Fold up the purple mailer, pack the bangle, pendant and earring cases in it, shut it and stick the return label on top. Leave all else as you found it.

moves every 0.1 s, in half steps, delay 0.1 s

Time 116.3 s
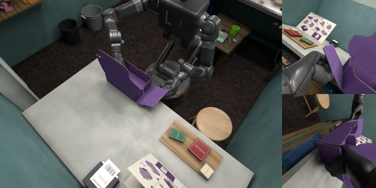C560 R461733420449576460579524444003t515538623i520558624m505555623r488551620l473556609e450706524 L530726386409540489495516599022t513471624i521433625m504435625r487435622l473432609e624762451

L471472499486516469500t503511501i500496500m500494500r500493500l500494500
L471476499482520473500m500496500l500496500
L472478497478524478500t505509500i500495500m500495500r500494500l500495500
L472482497476526481500m500496500l500496500
L471482499475528483500t505507500i500495500m500495500r500495500l500495500e511458450
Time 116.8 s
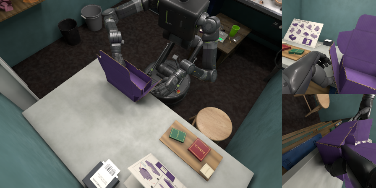C560 R462733420448576460579524443003t516538623i521558624m505555623r488551620l473557609e450706524 L524721385420559495516529594043t513484624i521426625m504427625r487426622l473424609e623752434

L471482499476528486500t505505500i500496500m500495500r500496500l500495500e511458454
L473482500475528488500t505504500i500496500m500495500r500496500l500496500
L475484501476530490500t505502500i500496500m500496500r500496500l500496500
Rt497536479m500496499l500499500 L477488502477532493500
L479490503479532494500i500498500m500498500l500498500
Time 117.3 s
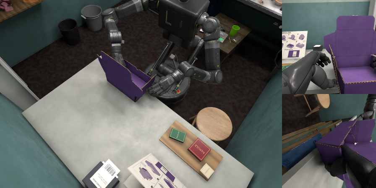C560 R461733420448576460579524444003t515538623i521558624m505555623r488551620l473557609e450706524 L518718385427568501542544579058t515492624i521420625m504420625r487419622l472417609e625742424

L481492506479532497500t504498500r500499500
L484494505479534497500t501498500i500498500m500498500r500498500l500499500
L484494505479534497500t497497500m500499500
L482492505479534497500t496498500i500497500m500499500l500499500
L481494506479536497500i500496500m500499500l500499500
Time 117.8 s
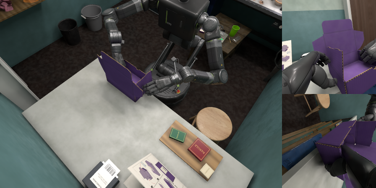C560 R461733420448576461579525444003t515538623i521558624m504555623r488551620l473556609e450706524 L513717386431572509565555553057t516490624i520419625m504417625r487417622l472415609e628732416

L480494508479536497500t499500500i501495500r500499500l500499500
L479496510479536497500m500499500
L479496512479538497500i502496500
L481500511481538497500i503497501
L484500510481538497500
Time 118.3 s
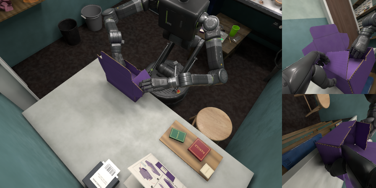C560 R461733420448576460579525443003t515538623i521558624m504555623r488551620l473556609e450706524 L509716387437576517577560521060t515490624i521414625m504416625r487416622l472414609e622727412

L488500510481538497500i502500501
L490502511483538498500i501502500
L493502510483538498500i500504500
L493502510483538498500t500499500i499503500m500501500r500501500l500501500
L494502508483538498500t500497500i499500500
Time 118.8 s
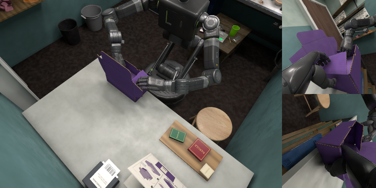C560 R461733420448576460579525443003t515538623i521558624m504555623r488551620l473556609e450706524 L508716389443579524579560491060t515490624i522414626m504416625r487416622l472414609e614725411

L494504508483538498500t500492500i499502500m500502500
Rm500496498r501497498l500501500 L493502510483538498500t500487499i500505500m500504500
L494500508487532498500t500502500i500503499m500501500
L496500507494518499500
Lt499505501i500499500
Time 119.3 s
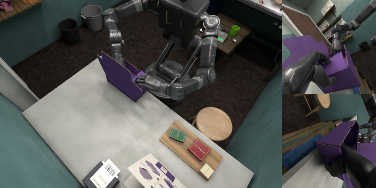C560 R461733420448576461579525444003t515538623i521558624m504555623r489551619l473557609e450706524 L507717390452582529572557460054t515488624i521419625m503418625r487417622l472415609e601719409

Lm501499501
Lt500501500
Lt500499500
Lt500496500i500503500m500501500
L499500502497502496500t501488499i500507499m500504499r500502500l500502500
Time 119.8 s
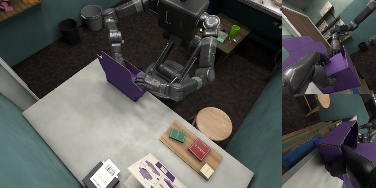C560 R461733420448576461579525443003t515538623i521558624m504555623r489551619l473557609e450706524 L507717391452582530572557460057t515490625i521418625m504417625r487417622l472415609e601719409

L496506500490510488500t501483498i500509499m500506499r500507500l500507500
L490510502483518480500t501491499i500504500m500504500
L489512504478518476500t500495499i500503500m500503500r500507500l500507500
L492514507478514473500
L496520507477508471500
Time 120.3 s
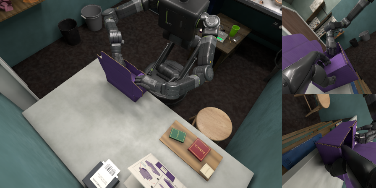C560 R461733420448576461579525443003t515538623i521558624m504555623r489551619l473557609e450706524 L506720390468592523574539446044t516483624i521425625m504422625r487426622l472424609e594711407

L500524504476504468500t499495500i500503500m500503500r500504500l500503500
L503530504476504468500t500495500m500504500
L505538503477504471500t501496500i500503500m500504500r501502499l500503500e487478498
L505546503481504480500t501496500i500504500m500503500r501502499l500503500
L504546497482504491500t501496500i500504500m500503500
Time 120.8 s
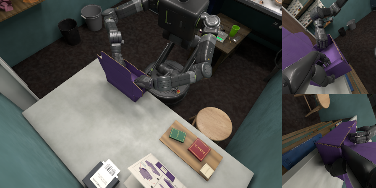C560 R461733421448576460579524444003t515538623i521558624m504555623r489552619l473557609e450706524 L507728390491599506578510438036t516478624i521428625m504427625r488429621l472428609e591706407

L499528493478504505500t499496500r500501500l500503500
L495510488473504518500t499496499i500504499m500503500l500503500
L491498487470504525500t499495499i500505499m500503500
L490494484471504528500t500494499i500506499m500504500l501502500
L487494485471506528500t500494499i500506500r500501500
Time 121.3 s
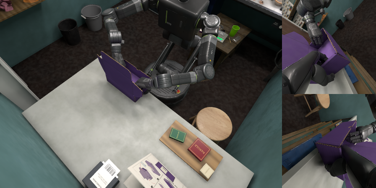C560 R461733420448576460579525443003t515538623i521558624m504555623r489551619l473557609e450706524 L505731387479597485575506434027t516473623i521431625m504431625r488429621l472432609e597710406

L487494485471506526500t500492498i499506499m500503499l500502500
L488496488471506526500t500491498i499507499m500503500l500502500
L489496486472504524500t500489498i499507499m500503500r500501500l500502500
L494496490480502519500t500488497i500508498m500503499l500502500
L497498492488502512500t500486497i500510498m500505499r500501500l500502500
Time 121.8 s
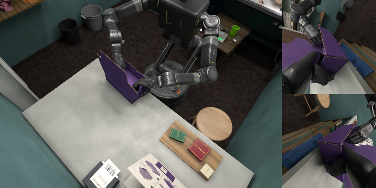C560 R461733420448576461578525443003t516538623i521558624m504555623r489550619l473557609e450706524 L502730383459585465571505430024t516471624i521432625m504433625r488431621l472435609e603716407

L501498494493500505500t500486496i500511497r500501500l500502500
L500500496496500503500t500485496i499511498m500505499r500501500
Rt495536479m501496498r500499500l500499500 L502500496496500503500t500484495i499513497m500506498r500502500l500502500
Lt500483495i499514497m500507498
L503500495496498503500t500481494r500502500
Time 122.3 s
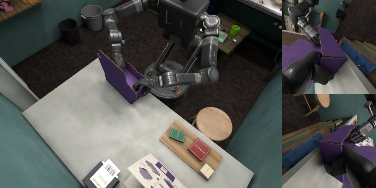C560 R461733420447576462578525442003t516538623i521558624m505555623r489550619l473556609e450706523 L502730382456582463570505429021t517470624i521433626m504434625r488433621l472438609e605717407

L503498495i499515495m500507497r500502500
Rm500497499l500501500 L503498495497498501500t500480493i499516495m501508497
Lt501479492r500502500
hold
Lt501477491i499517495m500509497r500502499
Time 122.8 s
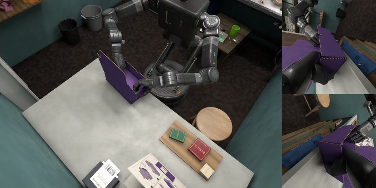C560 R461733420447576462578525442003t516538623i521558624m505555623r489550619l473557609e450706523 L502730382455581461570505429020t517469624i521433625m505435625r488436621l472438609e605717408

Rm500497498l500499500
Lt501476490i499518494m500510496r500502500
Lt501475490i499519494
Lt501474489r500502500
Lt501473489i500519494m500511496r500503499l500502500
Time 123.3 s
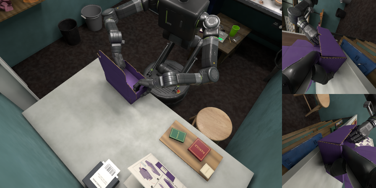C560 R461733420447576462578525442003t516538623i521558624m505555623r489550619l473556609e450706523 L502730381455581461570505429015t516467623i520437625m504437624r488437621l472438609e605717408

Lt502472488i500518494r500503499
L500498500t502472488i499517494m501510497r500503499l500502500
Lt501471487i498516494m501509497l500502500
Lt501473487i499513495l501504499
Lt502471486i500515494m500508497l501505499
